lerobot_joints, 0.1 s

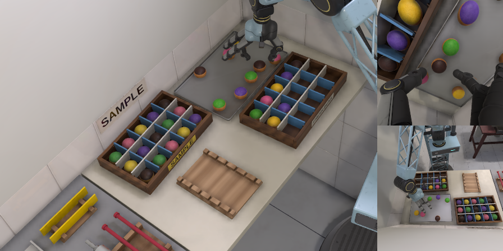R joints 8 34 -22 100 22 47 -64, 690 -276 70, 7 3 -100, 92 38 8, 63, tips 0 -45 176, 30 124 157, 0 42 178, -30 125 157. Torso joints 438. Base. Camera 39 1065 1508, 39 -51 -77, -87 -48 -13
{"j1.pos": 8.3, "j2.pos": 34.3, "j3.pos": -22.5, "j4.pos": 100.0, "j5.pos": 21.8, "j6.pos": 46.9, "j7.pos": -64.0, "grip.pos": 41, "thumb_x.pos": 0.0, "thumb_y.pos": -44.5, "thumb_z.pos": 175.8, "index_x.pos": 30.3, "index_y.pos": 124.4, "index_z.pos": 157.1, "middle_x.pos": 0.0, "middle_y.pos": 41.9, "middle_z.pos": 177.9, "ring_x.pos": -30.3, "ring_y.pos": 124.6, "ring_z.pos": 156.9, "t1.pos": 438.3, "forward.pos": 0.0, "left.pos": 0.0, "turn_left.pos": 0.0}

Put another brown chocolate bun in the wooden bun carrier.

{"j1.pos": 8.5, "j2.pos": 34.7, "j3.pos": -22.3, "j4.pos": 100.1, "j5.pos": 22.0, "j6.pos": 46.4, "j7.pos": -64.2, "grip.pos": 39, "thumb_x.pos": 0.0, "thumb_y.pos": -41.5, "thumb_z.pos": 175.8, "index_x.pos": 30.3, "index_y.pos": 124.4, "index_z.pos": 157.2, "middle_x.pos": 0.0, "middle_y.pos": 38.9, "middle_z.pos": 177.9, "ring_x.pos": -30.3, "ring_y.pos": 124.8, "ring_z.pos": 156.7, "t1.pos": 438.2, "forward.pos": 0.0, "left.pos": 0.0, "turn_left.pos": 0.0}
